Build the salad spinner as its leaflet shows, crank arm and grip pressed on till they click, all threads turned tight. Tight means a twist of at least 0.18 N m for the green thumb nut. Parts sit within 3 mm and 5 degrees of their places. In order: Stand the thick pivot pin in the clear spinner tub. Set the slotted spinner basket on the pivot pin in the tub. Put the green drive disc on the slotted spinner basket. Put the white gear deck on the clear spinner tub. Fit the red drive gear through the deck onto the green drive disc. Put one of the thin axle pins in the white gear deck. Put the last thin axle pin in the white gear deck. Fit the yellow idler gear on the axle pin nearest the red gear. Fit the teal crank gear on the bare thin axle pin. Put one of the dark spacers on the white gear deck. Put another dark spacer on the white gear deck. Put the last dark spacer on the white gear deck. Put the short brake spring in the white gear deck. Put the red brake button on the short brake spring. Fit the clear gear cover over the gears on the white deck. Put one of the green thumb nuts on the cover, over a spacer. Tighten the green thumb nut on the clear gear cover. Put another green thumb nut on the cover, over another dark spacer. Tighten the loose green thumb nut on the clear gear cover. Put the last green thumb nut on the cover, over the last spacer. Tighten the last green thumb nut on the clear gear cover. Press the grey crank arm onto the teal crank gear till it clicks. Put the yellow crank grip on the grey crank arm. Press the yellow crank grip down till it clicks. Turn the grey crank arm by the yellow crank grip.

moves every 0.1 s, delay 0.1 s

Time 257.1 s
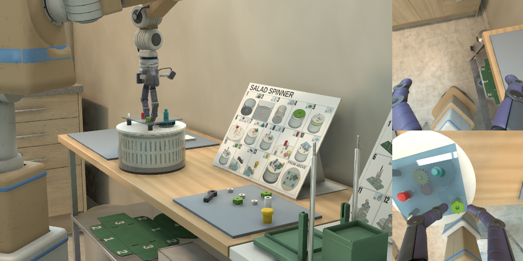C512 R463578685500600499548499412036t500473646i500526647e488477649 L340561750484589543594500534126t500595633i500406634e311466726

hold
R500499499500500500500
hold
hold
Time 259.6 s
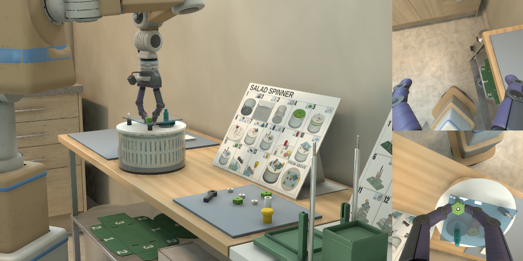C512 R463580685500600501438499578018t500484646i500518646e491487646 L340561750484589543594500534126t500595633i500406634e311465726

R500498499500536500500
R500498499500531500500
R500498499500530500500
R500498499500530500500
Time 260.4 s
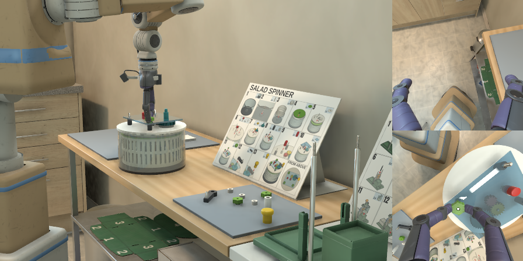C512 R463580685500600500514500599018t500483646i500518646e491488646 L340561750484589543594500534126t500595633i500406634e311466726

hold
Rt500514495i500480492
Rt500501500i500499500
Rt500498500i500502500
Rt500496500i500504500
Rt500491499i500507499
Rt500490500i500508500
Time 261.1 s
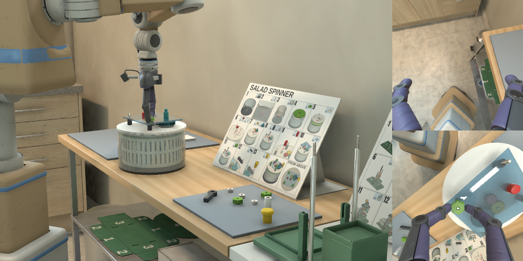C512 R463579685500600500515500599026t500480646i500522647e492488646 L340561750484589543594500534126t500595633i500406634e311466726

Rt500494500i500505500
hold
R498495499e497493503
R499488499i500499500e497485502
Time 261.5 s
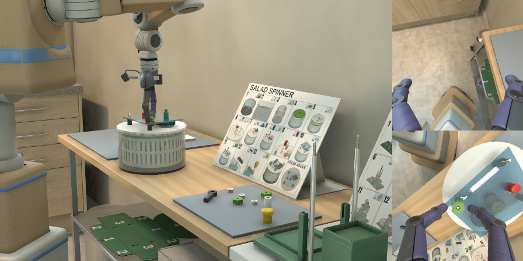C512 R463579685500600500516500599039t500472646i500528646e491486646 L340561750484589543594500534126t500595633i500406634e311466726

R507484491500498500500t500499500i500501500e504484491
R523484478500495500500e514489474
R536493465500493500500i500501500e522496457
R544507455500491500500
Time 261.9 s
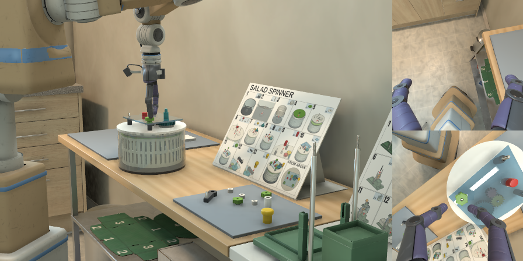C512 R469574680500600501511499599040t500471646i500528646e497481635 L340561750484589543594500534126t500595633i500406634e311465726

R547517450500489500500
R547520449500488499500
R545522448499488499500
R542522448499489499500
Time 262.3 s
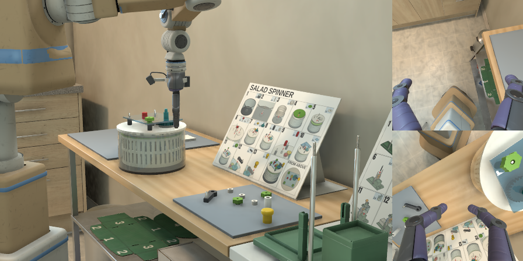C512 R489581659500600501495499600040t500471646i500528646e503488610 L340561750484589543594500534126t500595633i500406634e311466726

R540522447500489499500
R539521445500489499500
R537521443499488499500
R535521442499488499500
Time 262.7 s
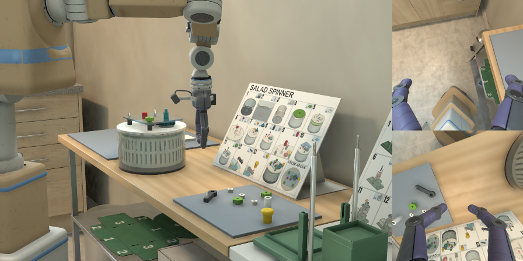C512 R505590639500600501482499598040t500471646i500528646e502493592 L340561750484589543594500534126t500595633i500406634e310466726

R532521441500488499500
R531521439500488499500
R527519445500490499500e495498484
R519514459500492499500
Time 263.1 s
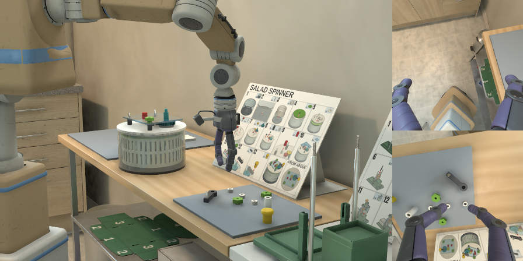C512 R521601612499600500464499593040t500471646i500528646e497496576 L340561750484589543594500534126t500595633i500406634e310466726

R511508474499495499500
R504502489
R500498498500499499500
hold
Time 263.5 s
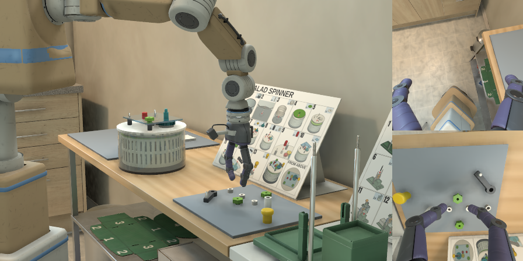C512 R525604602500600500458500591040t500471646i500528646e497495575 L340561750484589543594500534126t500595633i500406634e310466726

hold
R500509500
R500519501500499500500
R500524501
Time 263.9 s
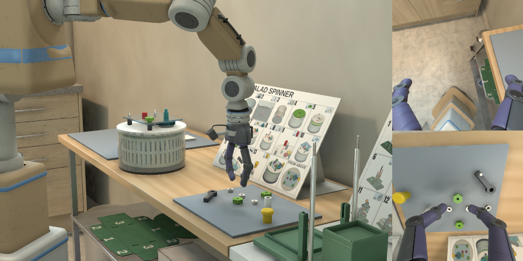C512 R526607602500600500458500591040t500471646i500528646e498496578 L340561750484589543594500534126t500595633i500406634e310466726

R499524500
R498520499
R498513499
R498506499
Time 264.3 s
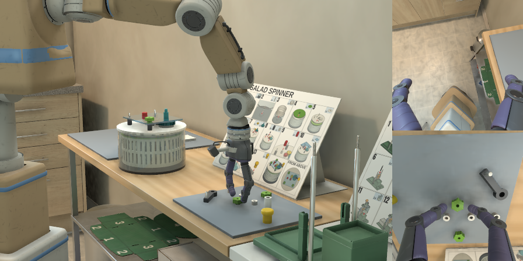C512 R526617603500600500457500590040t500471646i500528646e501499586 L340561750484589543594500534126t500595633i500406634e310466726

hold
R499498500
Rt500505500i500496500
hold
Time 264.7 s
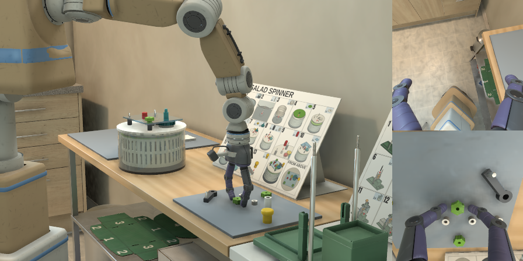C512 R526618603500600500457500590040t500471646i500528646e501499587 L340561750484589543594500534126t500595633i500406634e310466726

Rt500505500i500496500
Rt500505500i500496500
Rt500505500i500496500
Rt500505500i500496500
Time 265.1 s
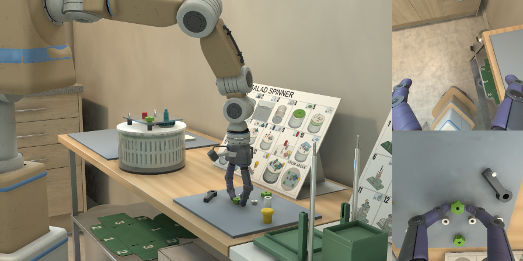C512 R526618603500600500457500590029t500478646i500523646e501499587 L340561750484589543594500534126t500595633i500406634e310466726

Rt500505500i500496500
Rt500505500i500496500
Rt500501500i500499500
Rt500506498i500490497
Rt500512494i500481492
Rt500517492i500475489
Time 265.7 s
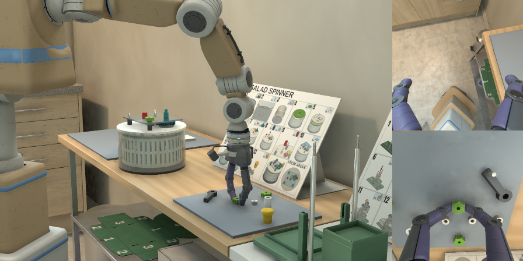C512 R526618603500600500457500590021t500482646i500520646e501499587 L340561750484589543594500534126t500595633i500406634e310466726

R498497499
R498490499t500511496i500483494
R499483500t500506498i500489497
R499480499
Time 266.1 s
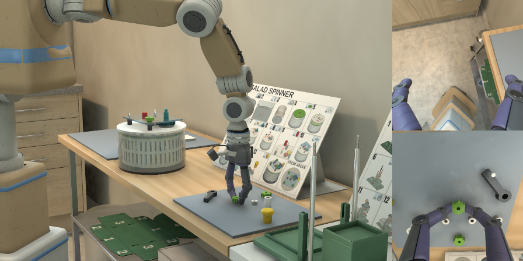C512 R526616603500600500457500590019t500483645i500519646e500498584 L340561750484589543594500534126t500595633i500406634e310466726

R499482500t500507498
R499489499
R499495500
hold
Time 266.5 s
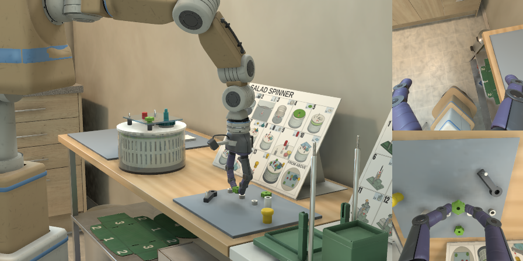C512 R526611603500600500457500590020t500482646i500519646e499497580 L340561750484589543594500534126t500595633i500406634e310466726

hold
R492492512500485500500
R485486526500469500500
R481481535500459500500
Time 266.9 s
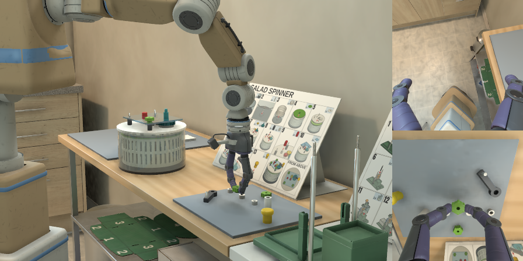C512 R524609607500600500444500583020t500482646i500519646e499496580 L340561750484589543594500534126t500595633i500406634e310466726

R480480538500456500500t500510496i500486495
R479480540500454500500t500509497i500488496
R479480540500454500500t500510496i500485494
R479479539500454500500t500512495i500482493
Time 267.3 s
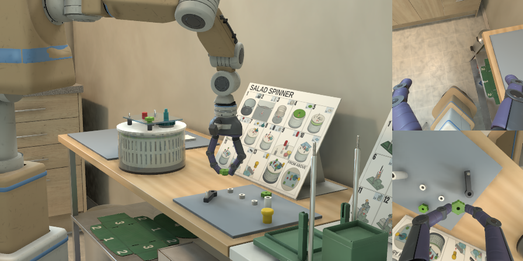C512 R516601623500600500406500534020t500483646i500519646e500496585 L340561750484589543594500534126t500595633i500406634e310466726

R478480539500454500500t500513495i500480492
R477480538500454500500t500515494i500478491
R476480538500454500500t500517493i500475489
R476480537500455500500
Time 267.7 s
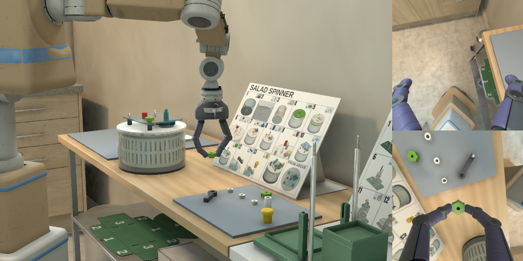C512 R507593639500600501405500468019t500483646i500519646e503495594 L340561750484589543594500534126t500595633i500406634e311466726

R474480537500454500500e504493536
R473481535500454500500t500516493e503489537
R473481534500455500500
R472480535500455500500
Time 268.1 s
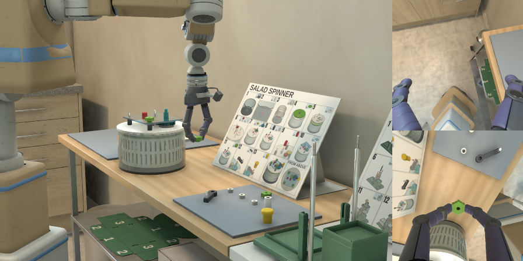C512 R497586655500600500446500416019t500483645i500519646e504491609 L340561750484589543594500534126t500595633i500406634e311466726

R472480535500455500500
R471481534500454500500
R471481535500453500500e489484543
R470481535500454500500e486482543
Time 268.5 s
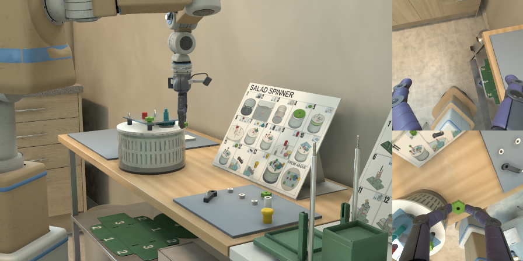C512 R487579667500600500501500400019t500483645i500519646e502489621 L340561750484589543594500534126t500595633i500406634e311466726

R469482534500455500500e483479541
R467485532501454500500e479479540
R465488531501454500500e477485539
R464492530500455500500
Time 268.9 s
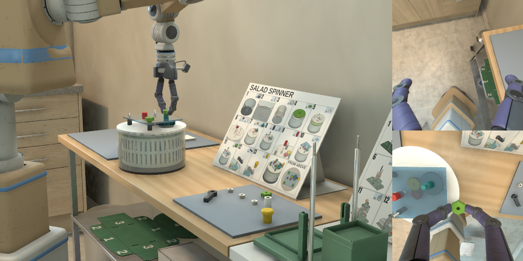C512 R473572684500600500570500429019t500483645i500519646e493478642 L340561750484589543594500534126t500595633i500406634e311466726

R463495529500455500500
R462497529500454500500
R462497529501455500500
R462497529501454501500
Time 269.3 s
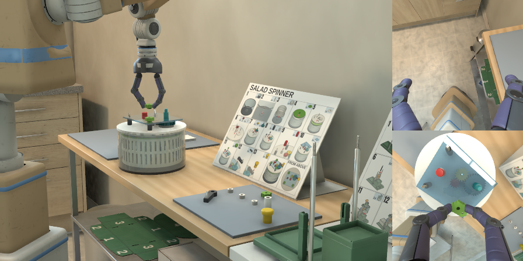C512 R458571697500600500599500487019t500483645i500519646e480476657 L340561750484589543594500534126t500595633i500406634e311466726

R465499526501456500500
R474507519501469500500
R485514510500483500500
R495511503t500514495i500479492
